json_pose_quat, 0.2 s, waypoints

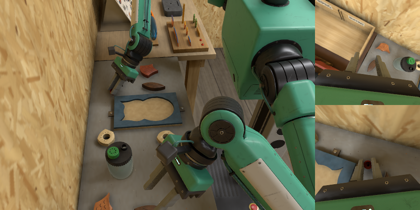R 577 -27 26, 56 33 -76, 53 -85 1, 20. L 421 516 229, 54 22 -81, 38 -92 1, 42. Camera 426 751 729, -3 -70 -71, -100 3 0
{"right": {"position": [0.577, -0.027, 0.026], "rotation": [0.088, -0.902, -0.260, -0.333], "gripper": 0.020}, "left": {"position": [0.421, 0.516, 0.229], "rotation": [0.057, -0.934, -0.187, -0.300], "gripper": 0.042}}

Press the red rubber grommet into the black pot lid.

{"right": {"position": [0.575, -0.028, 0.033], "gripper": 0.000}, "left": {"position": [0.420, 0.516, 0.229], "rotation": [0.058, -0.934, -0.187, -0.300]}}
